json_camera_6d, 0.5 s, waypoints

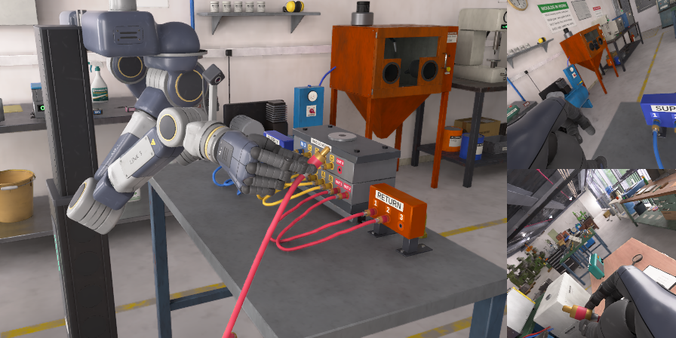R 78 -4 724, 98 22 0, -7 31 -95, 5, tips 14 32 124, 16 58 125, 7 45 63, -10 43 56, -22 42 51. L -146 -214 1829, 37 80 47, -36 59 -73, 19, tips 15 -23 124, 15 -71 126, 7 -44 74, -10 -41 66, -22 -39 59. Base. Camera 1445, 0 -95 -31
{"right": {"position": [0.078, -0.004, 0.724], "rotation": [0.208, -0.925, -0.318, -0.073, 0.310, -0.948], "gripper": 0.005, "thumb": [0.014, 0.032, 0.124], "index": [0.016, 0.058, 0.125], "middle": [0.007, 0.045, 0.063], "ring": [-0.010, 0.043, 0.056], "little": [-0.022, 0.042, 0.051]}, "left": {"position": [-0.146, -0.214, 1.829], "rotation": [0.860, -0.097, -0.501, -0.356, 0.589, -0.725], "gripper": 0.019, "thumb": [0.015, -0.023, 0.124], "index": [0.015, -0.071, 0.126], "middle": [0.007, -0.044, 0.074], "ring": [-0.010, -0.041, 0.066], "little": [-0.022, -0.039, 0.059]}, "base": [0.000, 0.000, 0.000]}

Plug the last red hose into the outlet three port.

{"right": {"position": [0.077, -0.003, 0.725], "rotation": [0.208, -0.925, -0.318, -0.073, 0.309, -0.948], "gripper": 0.000, "thumb": [0.017, 0.057, 0.115], "index": [0.021, 0.035, 0.115], "middle": [0.007, 0.045, 0.063], "ring": [-0.010, 0.043, 0.056], "little": [-0.021, 0.041, 0.051]}, "left": {"position": [-0.146, -0.214, 1.828], "rotation": [0.860, -0.098, -0.501, -0.356, 0.589, -0.726], "gripper": 0.020, "thumb": [0.015, -0.023, 0.124], "index": [0.015, -0.071, 0.126], "middle": [0.007, -0.044, 0.075], "ring": [-0.010, -0.041, 0.066], "little": [-0.022, -0.039, 0.060]}, "base": [0.000, 0.000, 0.000]}
